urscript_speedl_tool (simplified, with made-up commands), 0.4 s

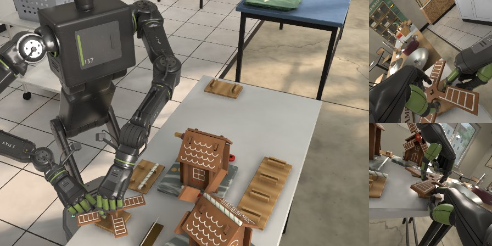R -283 966 838, 45 88 -11, 53 -36 -77, 0, tips 33 78 94, 30 114 119, 6 41 64, -10 38 59, -22 38 54. L -214 897 790, -4 100 -6, 46 7 89, 30, tips 15 -16 124, 15 -78 126, 6 -44 74, -10 -40 66, -21 -40 59. Base. Camera 954, 0 60 80, 100 0 0

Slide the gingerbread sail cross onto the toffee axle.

right: speedl(in_tool([0.000, 0.000, 0.000, 0.00, 0.00, 0.00]), a=5)
right: rq_move(255)
right: set_thumb([0.000, 0.000, 0.000])
right: set_index([0.000, -0.003, 0.002])
right: set_middle([0.000, 0.000, 0.000])
right: set_ring([0.000, 0.000, 0.000])
right: set_little([0.000, 0.000, 0.000])
left: speedl(in_tool([0.000, 0.000, 0.000, 0.00, 0.00, 0.00]), a=5)
left: rq_move(210)
left: set_thumb([0.000, -0.013, 0.000])
left: set_index([0.000, 0.022, 0.000])
left: set_middle([0.000, 0.000, 0.000])
left: set_ring([0.000, 0.000, 0.000])
left: set_little([0.000, 0.000, 0.000])
set_base([0.000, 0.000, 0.000])
